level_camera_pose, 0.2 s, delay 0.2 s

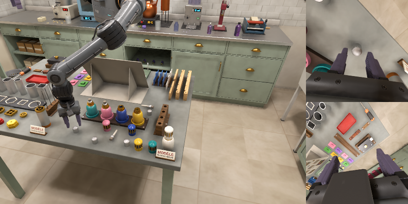R -856 258 1383, 0 100 0, -69 0 72, 94. L -404 695 765, 0 100 0, -96 0 -28, 46. Base. Camera 751, 0 59 81, 100 0 0
R286565596500600500431500572094 L399674441500600500404500472046 B500500500

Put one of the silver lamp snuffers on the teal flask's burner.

L399678441
